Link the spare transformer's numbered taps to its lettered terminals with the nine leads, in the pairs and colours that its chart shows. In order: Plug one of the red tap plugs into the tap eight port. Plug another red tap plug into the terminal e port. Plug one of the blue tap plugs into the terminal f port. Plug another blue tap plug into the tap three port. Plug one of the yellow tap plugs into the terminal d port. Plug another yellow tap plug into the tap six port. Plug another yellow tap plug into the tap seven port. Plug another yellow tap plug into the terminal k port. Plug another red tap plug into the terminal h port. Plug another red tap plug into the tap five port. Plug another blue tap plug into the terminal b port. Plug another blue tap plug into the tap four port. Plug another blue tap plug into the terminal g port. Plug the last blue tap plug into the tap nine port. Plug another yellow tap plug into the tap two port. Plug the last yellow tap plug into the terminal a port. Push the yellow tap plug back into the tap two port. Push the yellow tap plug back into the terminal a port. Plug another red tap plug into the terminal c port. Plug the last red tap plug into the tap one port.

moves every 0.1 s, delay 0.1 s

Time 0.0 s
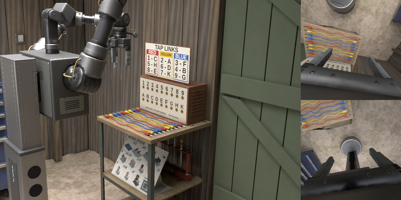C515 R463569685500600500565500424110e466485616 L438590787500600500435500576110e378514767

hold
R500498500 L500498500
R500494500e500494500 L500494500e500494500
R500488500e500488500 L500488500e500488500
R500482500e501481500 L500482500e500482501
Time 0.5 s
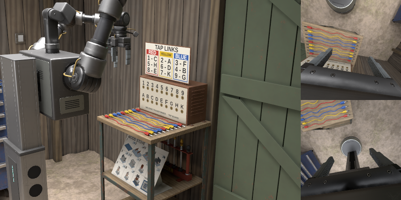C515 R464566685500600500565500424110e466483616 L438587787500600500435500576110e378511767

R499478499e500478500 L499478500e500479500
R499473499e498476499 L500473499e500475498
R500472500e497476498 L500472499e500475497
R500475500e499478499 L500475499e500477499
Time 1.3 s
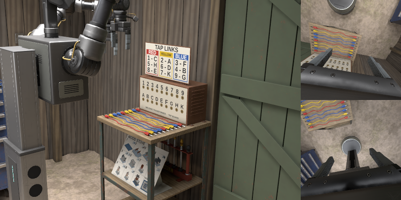C515 R463547685500600500565500424110e465464616 L438568787500600500435500576110e378493767

R500477499e500477500 L500476500e500477500
R499477499e500477500 L500476500e500477500
R500478500e500478500 L500478500e500478500
R500478500e500478500 L500478500e500478500
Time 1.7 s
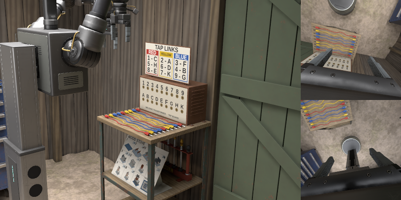C515 R463537685500600500565500424110e465455615 L438558787500600500435500576110e379484767

R500479500e501479500 L500479500e500479500
R500480500e501479500 L500480500e500479501
R500478500e500478500 L500479499e500479500
R500478500e500478500 L500478499e500478500
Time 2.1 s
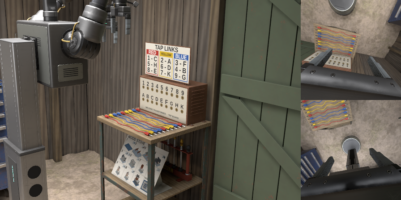C515 R463529685500600500565500424110e465446615 L438550787500600500435500576110e379475767

R500478500e500478500 L500477500e500478500
R500481499e501479501 L499481500e500479501
R500485500e503479502 L500485500e499481503
R500491500e503487502 L500492500e499488503
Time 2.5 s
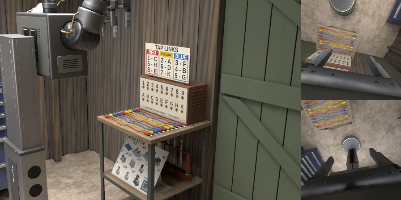C515 R463521685500600500565500424110e466437616 L438542787500600500435500576110e378466767

hold
hold
hold
hold
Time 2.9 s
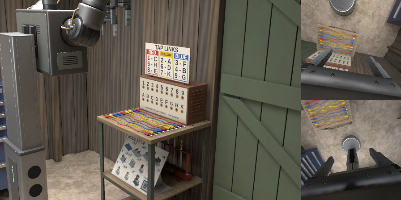C515 R464520685500600500565500424110e466436616 L438541787500600500435500576110e378465767

hold
B500500498
L500499500 B498500491
B494500478
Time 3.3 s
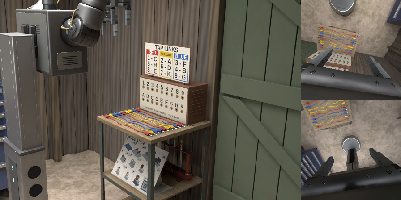C515 R464520684500600500564500423110e466436615 L439541787500600500436500577110e379465767

B490500464
R500499496 L501498496 B487501451
B485501441
L501498496 B483501432
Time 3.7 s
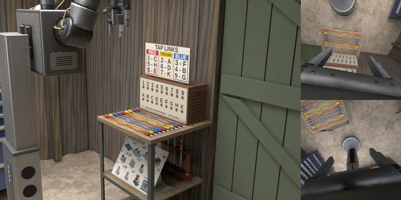C515 R465520670500600500554500416110e458436601 L454541775500600500446500584110e392465763

B481501427
R500500500 L500500500 B479501422
B479502420
B479502420
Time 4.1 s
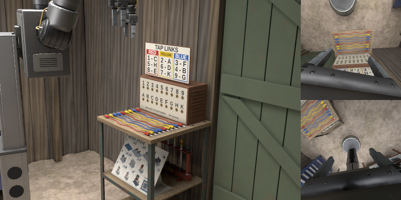C515 R463520645500600500534500406110e442436580 L476541750500600500466500594110e412465752

B480502422
B481501429
B483501434
B485501442
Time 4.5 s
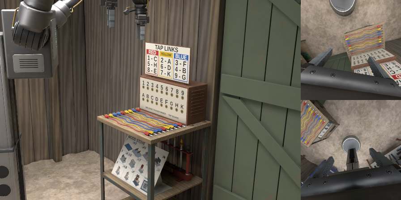C515 R456520622500600500514500401110e422436563 L490541722500600500486500599110e429465738

B488501452
R500500502 L500500502 B491501466
R500500502 L500500502 B494500479
R501500502 L500501503 B498500492
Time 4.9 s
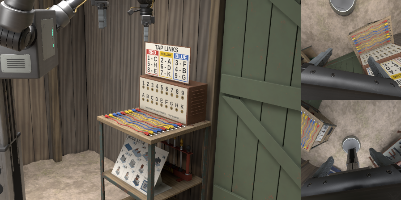C515 R450520612500600500503500400110e410436557 L495541707500600500497500600110e436465730

R501500503 B507500501
B519500508
B533501513
B544501517
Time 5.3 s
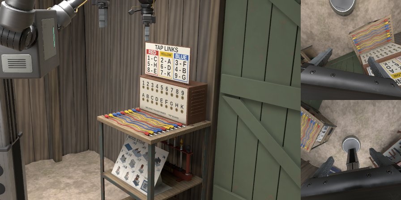C515 R456519615501600500505500400110e418436558 L499540711501600500495500600110e441465732

B554501519
B560501521
L502501501 B565502525
B565502526
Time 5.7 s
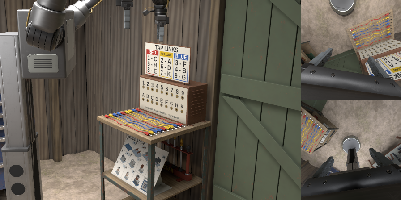C515 R483520622500600500511500401110e446436564 L519541721500600500489500599110e458465739

B564502525
B559501522
B552501520
B543501517
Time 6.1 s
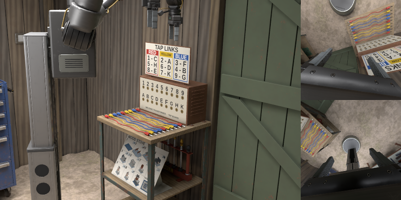C515 R508520633500600500518500402110e475436572 L537541735500600500482500598110e475465747

L498498498 B530501513
L495497498 B517500506
hold
hold
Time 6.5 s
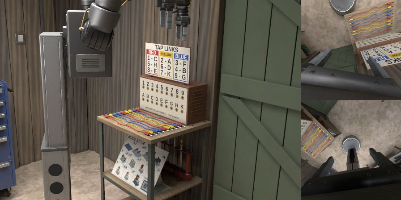C515 R517520637499600500520500402110e485436575 L544542739499600500480500598110e481465750

hold
hold
hold
hold
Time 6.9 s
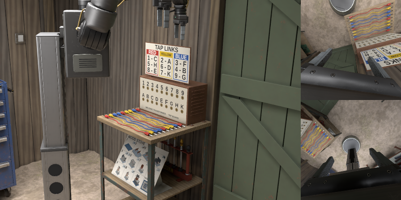C515 R515520636500600500520500402110e485436575 L542541738500600500480500598110e481465750

hold
hold
hold
hold
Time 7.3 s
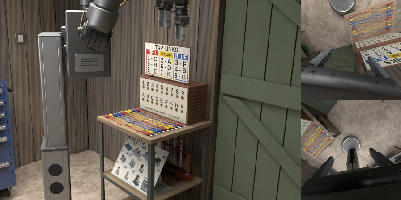C515 R515520637500600500520500402110e485436575 L543541739500600500480500598110e481465750

hold
L500505502501502501500
L498515505505507502500
L492529509510515504500
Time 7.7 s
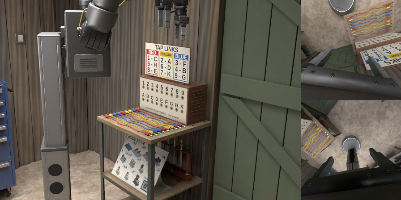C515 R516520637500600500520500402110e485436575 L542543740499600503484497599110e481466750

L486542512515524507500e514514498
L480553515519533510500e519519497
L476560517521542513500e523523496
L473561517521549516500e524526495
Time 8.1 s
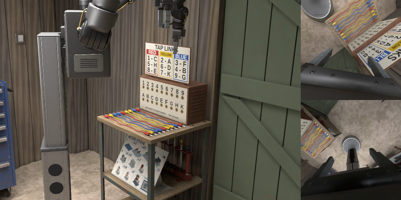C515 R515520637500600500520500402110e485436575 L535564746493595529529474592110e488473749

L471560515520554518500e524530494
L470556510518557520500e524532493
L470550503515558521500e523532492
L471543496511556520500e520532493
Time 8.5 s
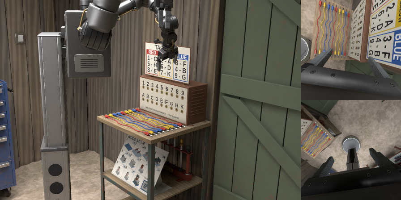C515 R516520637500600500520500402110e485436575 L523587750504583555590474534110e498485746

L473536491508551519500e516529495
L476529488505544516500
L480522487503535513500
L486514490501524509500
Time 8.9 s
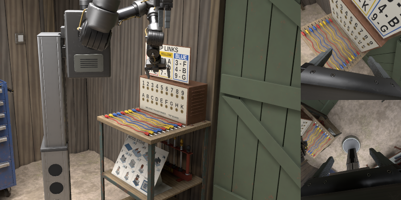C515 R515520637500600500520500402110e485436575 L513600746521581554595496470110e504496744

L492508494501514505500
hold
hold
hold
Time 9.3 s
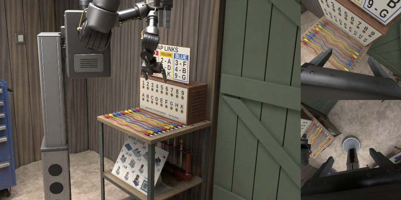C515 R515520637500600500520500402110e485436575 L511602744524582553591500458110e505498743

hold
L504508503500507499460
L510518507501515498460
L514527512503522497460
L516531514503525496460
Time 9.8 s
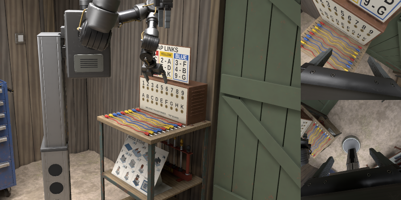C515 R515520636500600500520500402110e485436575 L513606746532581550585499447097e504506748

L515530513503524496460
L513526510502522496460e468533551
L511522508502519496467e452534559
Re500500500 L509518508502516497500e444530560
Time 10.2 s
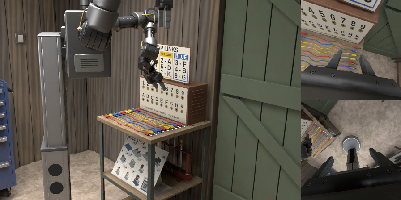C515 R516520637500600500520500402110e485436575 L520618750550577539563498422040e493520768

L507516508502514497500e441525552
L508514506501513497500e442520542
L509512505501513497500e448517533
L510514506501514498500e452519528
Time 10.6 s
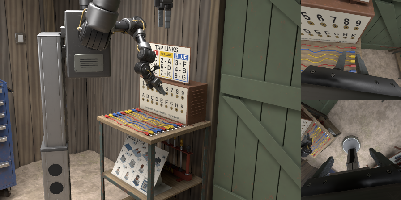C515 R515520637500600500520500402110e485436575 L523625754559574531548499412028e472529785

L511517507501517497500e458522520
L513518509502519496500e465523514
L515522510502522495500e471525509
L517527511502526495500e475529505
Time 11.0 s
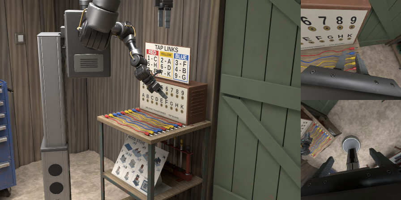C515 R515520637500600500520500402110e485436575 L527633757567572519526501403028e459538790

L518531513503528495500e483527501
L517532513503528495500e489527498
L517532513503529494500e496529494
L516532512503529495500e501530491
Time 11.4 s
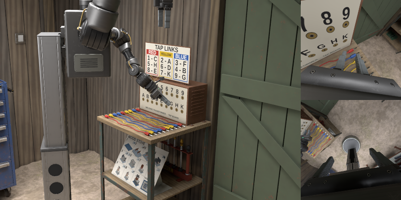C515 R515520637500600500520500402110e485436575 L534646762574567495489504401028e454549790

L516533510503526496500e506534486
L514537507502521497500e510539481
L510536502501513498500e513537478
L507532497501506499500
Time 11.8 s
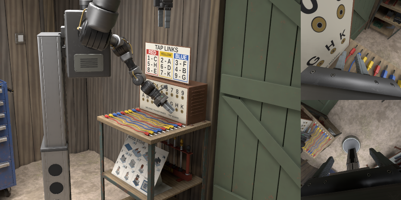C515 R515520637500600500520500402110e485436575 L540660766572564472457509410028e457564783

L504521495
L501510497
hold
hold
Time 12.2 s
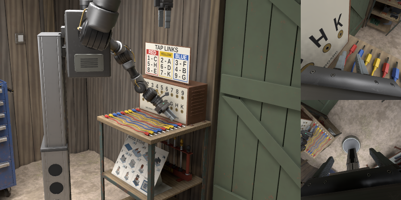C515 R516520637500600500520500402110e485436575 L541668765571564471454510412028e459569779

hold
hold
L502500499
L510501498500501499500
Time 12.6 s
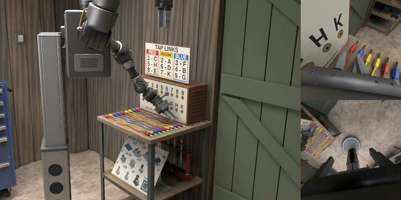C515 R515520637500600500520500402110e485436575 L541668765571564471455510411028e459569779

L518502496
L521504491500501500500
L519505486
L514509487
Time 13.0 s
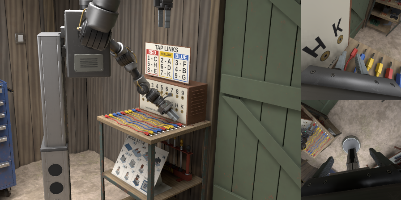C515 R515520637500600500520500402110e485436575 L548669762571563470453510412028e465572774

L507512493
L502510497
L499504498
L498500496
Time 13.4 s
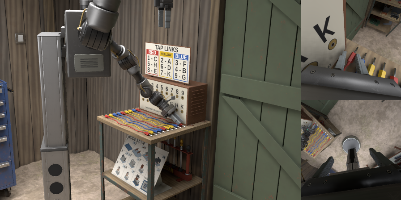C515 R515520637500600500520500402110e485436575 L551673760571564470453510412028e466576770

L496500492
hold
hold
L501502503
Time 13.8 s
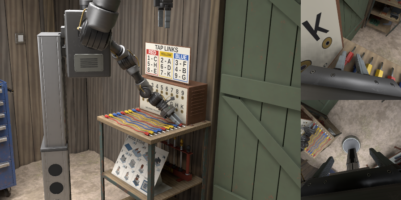C515 R515520637500600500520500402110e485436575 L550673758571563470454510412028e466576770

L503503506
L503504506
L502505503
L500505500
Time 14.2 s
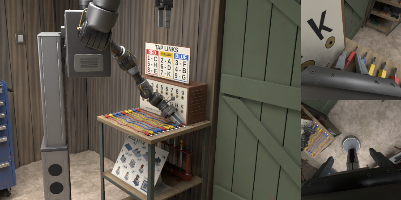C515 R515520637500600500520500402110e485436575 L551674759571564470453510412028e466578768

L500502499500500500472
hold
hold
hold
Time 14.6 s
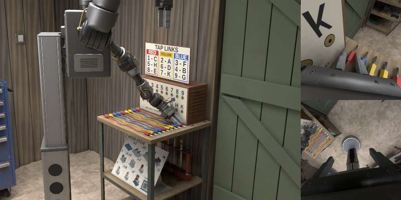C515 R515520637500600500520500402110e485436575 L551675759571563470453510412016e467579768

L499498500
L499488500
L498475500500498500500
L492467497499490500500
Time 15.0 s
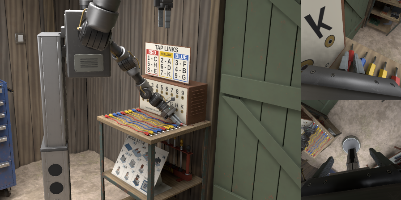C515 R516520637500600500520500402110e485436575 L551672759571564470454510412015e466573772

L483466492497481500500
L477469489496475500500
L475471488496473500500e478485518
L474473487496473500500e482490513
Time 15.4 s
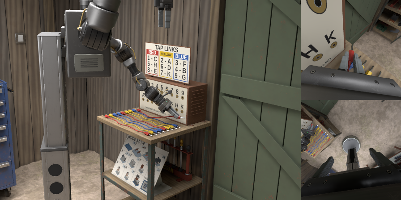C515 R515520637500600500520500402110e485436575 L544659757577563488480507402015e456564783

L475473489496473500500
L476471493496472500500
L477466497497471500500
L478461503498471500500
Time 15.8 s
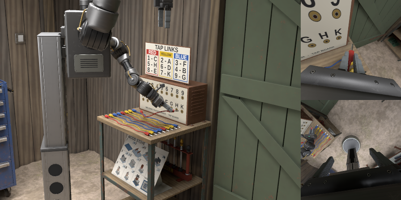C515 R516520637500600500520500402110e485436575 L533647753576563515518501402015e451562786

L480458509499472500500
L488466511499479500500
L495478510500486500500
L498486509500490500500
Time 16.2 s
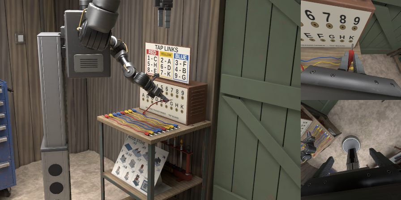C515 R515520637500600500520500402110e485436575 L527632756567564538550499413015e448560788

L498486509500490500500e491504501
L498485508500490500500e483515498
L502491512500491500500
L511506519500493500500
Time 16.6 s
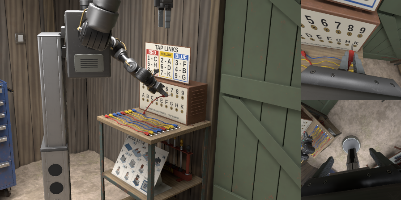C515 R516520637500600500520500402110e485436575 L526627760561564547561499421015e442565787

L520515524500495500500
L523518522
L517516514
L509508507
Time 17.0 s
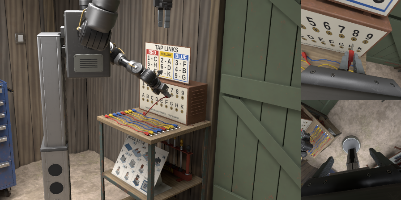C515 R515520637500600500520500402110e485436575 L533633768558564550566500425015e443570784

hold
hold
hold
hold
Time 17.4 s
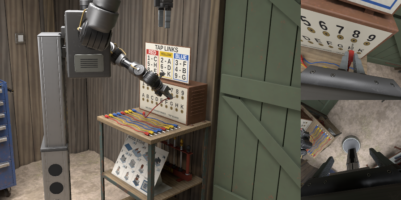C515 R515520637500600500520500402110e485436575 L534634769558564550566500425015e443570784

L501500500
L502499500
L504498501
L506497503
